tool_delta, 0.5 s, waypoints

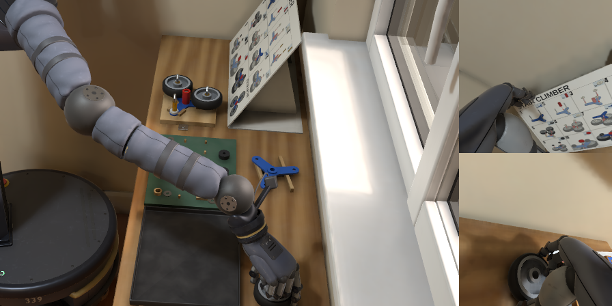R 167 1036 877, 0 100 0, 81 0 -58, 50, tips 15 4 125, 15 93 126, 6 43 73, -10 40 65, -21 39 59. L 102 676 1655, 0 100 0, -97 0 -24, 96, tips 15 12 123, 21 -106 124, 4 -106 125, -13 -107 122, -28 -104 102. Camera 1815, 5 63 78, 100 -8 0

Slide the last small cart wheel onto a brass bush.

R505492476500500495484t501523499i501477500m500500494r500500494l501501495 L500500500
